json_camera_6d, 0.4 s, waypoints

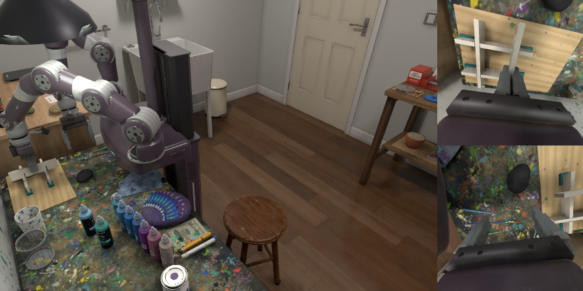R -598 -13 1296, 16 92 37, -81 33 -49, 90. L -742 88 1196, 1 83 55, 60 44 -67, 8. Base. Camera 829, 0 -83 -56
{"right": {"position": [-0.598, -0.013, 1.296], "rotation": [0.569, 0.218, -0.793, -0.807, 0.333, -0.488], "gripper": 0.090}, "left": {"position": [-0.742, 0.088, 1.196], "rotation": [0.801, -0.336, 0.496, 0.599, 0.436, -0.672], "gripper": 0.008}, "base": [0.000, 0.000, 0.000]}

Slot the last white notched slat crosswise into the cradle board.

{"right": {"position": [-0.597, -0.013, 1.296], "rotation": [0.572, 0.216, -0.791, -0.805, 0.334, -0.491], "gripper": 0.090}, "left": {"position": [-0.746, 0.097, 1.196], "rotation": [0.795, -0.345, 0.498, 0.606, 0.438, -0.664], "gripper": 0.000}, "base": [0.000, 0.000, 0.000]}
